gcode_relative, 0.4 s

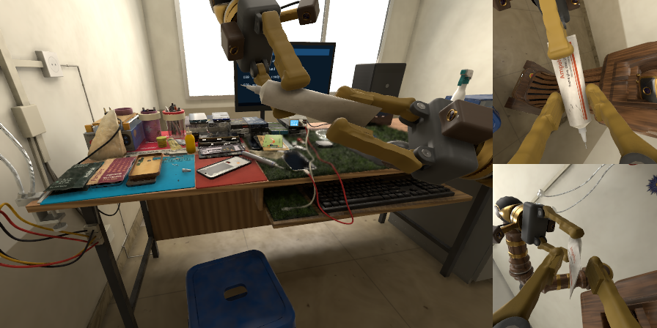R 431 96 985, -41 88 26, -77 -18 -61, 32. L 409 159 1008, -41 -66 -62, -49 -42 77, 31. Camera 165 52 1032, 76 52 -40, 56 -83 -1

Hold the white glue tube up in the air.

T1 G91 G1 X-3.0 Y5.5 Z1.4
T2 G91 G1 X0.0 Y0.0 Z0.0 A0.0 B0.0 C0.0 S29.0
